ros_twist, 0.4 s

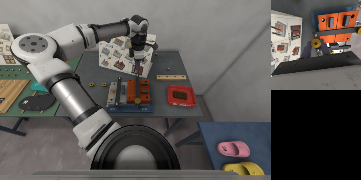R 731 -12 174, 0 1 -100, -99 -11 0, 31. Base. Head 0 54. Camera 243 0 610, 58 0 -81, 0 -100 0

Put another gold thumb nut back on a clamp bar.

twist: {linear: {x: 0.000, y: 0.001, z: -0.025}, angular: {x: 0.00, y: 0.00, z: 0.02}}
gripper: {position: 0.000}
cmd_vel: {linear: {x: 0.000, y: 0.000}, angular: {z: 0.000}}
head: {pan: 0.00, tilt: 0.00}
